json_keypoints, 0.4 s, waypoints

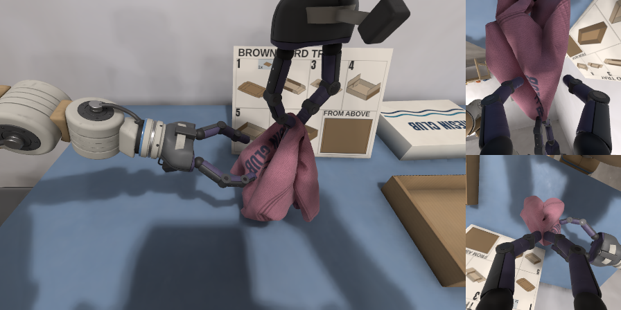R 353 -85 1079, -7 -2 -100, -31 95 0, 0, tips 0 -10 144, 0 7 144. L 378 -22 977, 14 -91 -38, 98 8 16, 67, tips 0 42 146, 0 -42 146. Base. Head 0 45. Camera 117 1 1244, 70 0 -71, 0 -100 0
{"right": {"points": [361.2, -82.4, 1198.8, 356.1, -94.8, 1079.1, 349.8, -75.8, 1079.1], "thumb": [0.0, -9.7, 143.9], "index": [0.0, 6.8, 144.2]}, "left": {"points": [361.0, 87.8, 1022.8, 420.4, -18.3, 984.4, 335.3, -25.5, 970.2], "thumb": [0.0, 41.6, 146.0], "index": [0.0, -41.5, 146.3]}, "base": [0.0, 0.0, 0.000], "head": [0.002, 0.786]}

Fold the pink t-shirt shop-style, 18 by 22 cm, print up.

{"right": {"points": [361.1, -82.1, 1199.0, 355.9, -94.5, 1079.3, 349.7, -75.6, 1079.3], "thumb": [0.0, 16.7, 127.3], "index": [0.0, -30.9, 116.4]}, "left": {"points": [361.2, 83.8, 1021.1, 421.0, -22.2, 982.8, 335.9, -29.7, 968.5], "thumb": [0.0, 41.7, 146.0], "index": [0.0, -41.3, 146.3]}, "base": [0.0, -0.2, 0.000]}
